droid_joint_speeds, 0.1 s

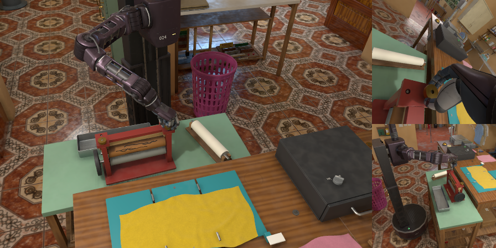R joints 100 64 -119 94 111 -35 -29, 520 -262 218, 0 0 -100, 71 71 1, 23, tips 12 21 104, 20 57 105, 5 57 105, -8 34 51, -18 33 46. Torso joints 740. Base. Camera 1332 -777 1080, -60 45 -66, 58 81 2

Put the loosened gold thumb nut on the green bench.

[0.00, 0.00, 0.00, 0.00, 0.00, 0.00, 0.00, 0.89, 0.000, 0.000, 0.000, 0.000, 0.000, 0.000, 0.000, 0.000, 0.000, 0.000, 0.000, 0.000, 0.000, 0.000, 0.000, 0.000, 0.000, 0.000, 0.00]
